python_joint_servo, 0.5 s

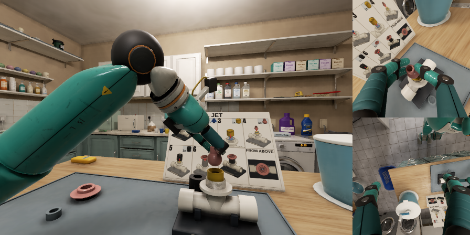R joints -6 146 44 78 144 -112 -62, 320 -301 493, 1 0 -100, 0 100 0, 126, tips 0 -75 146, 12 74 147, -12 74 147. L joints 51 31 -24 118 -143 87 -85, 536 63 186, 67 -39 -63, -67 -68 -29, 10, tips 0 14 145, 12 -11 146, -12 -15 147. Torso joints 487. Base. Head 20 1. Camera 193 31 255, 94 34 -2, 34 -94 0
right.servo_j([-0.104, 2.544, 0.775, 1.361, 2.512, -1.963, -1.088])
right.gripper.move(0.126)
right.move_thumb(0.000, -0.075, 0.146)
right.move_index(0.012, 0.074, 0.147)
right.move_middle(-0.012, 0.074, 0.147)
left.servo_j([0.895, 0.549, -0.415, 2.063, -2.498, 1.512, -1.485])
left.gripper.move(0.010)
left.move_thumb(0.000, 0.014, 0.145)
left.move_index(0.012, -0.011, 0.146)
left.move_middle(-0.012, -0.015, 0.147)
torso.move(0.487)
base.move(0.000, 0.000, 0.000)
head.move(0.347, 0.020)

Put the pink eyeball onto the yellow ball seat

right.servo_j([-0.104, 2.544, 0.775, 1.362, 2.512, -1.962, -1.089])
left.servo_j([0.892, 0.535, -0.419, 2.059, -2.510, 1.519, -1.496])
left.gripper.move(0.000)
left.move_thumb(0.000, 0.012, 0.144)
left.move_middle(-0.012, -0.010, 0.145)
head.move(0.344, 0.020)
